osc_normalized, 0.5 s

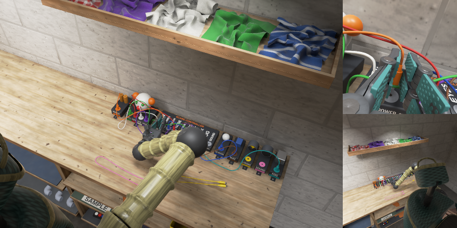R 920 -128 936, 99 -12 -3, -12 -99 -1, 11. Camera -117 -545 2249, 63 22 -75, 33 -95 0

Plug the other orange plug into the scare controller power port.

[0.009, -0.002, -0.127, 0.008, 0.070, -0.001, 0.90]
